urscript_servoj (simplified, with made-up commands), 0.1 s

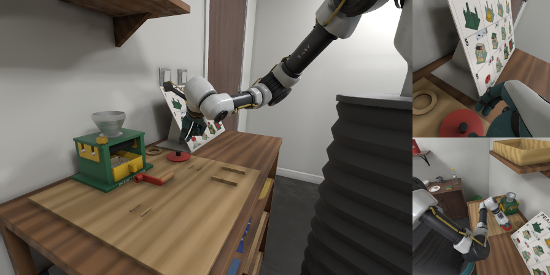R joints -17 46 108 8 -109 154, 264 -559 89, 25 -28 -93, -75 -67 0, 34, tips 15 23 124, 23 71 125, 6 72 125, -10 40 66, -21 39 59. Torso joints 449. Base. Camera 572 45 303, -53 -79 -29, -83 55 2
servoj([-0.2925, 0.8037, 1.8863, 0.1355, -1.9071, 2.6810])
rq_move(166)
set_thumb([0.015, 0.023, 0.124])
set_index([0.023, 0.071, 0.125])
set_middle([0.006, 0.072, 0.125])
set_ring([-0.010, 0.040, 0.066])
set_little([-0.021, 0.039, 0.059])
set_torso([0.449])
set_base([0.000, 0.000, 0.0000])

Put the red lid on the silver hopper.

servoj([-0.2845, 0.7916, 1.8713, 0.1221, -1.8991, 2.6699])
rq_move(164)
set_thumb([0.015, 0.022, 0.124])
set_ring([-0.010, 0.041, 0.065])
set_base([0.000, 0.000, 0.0001])
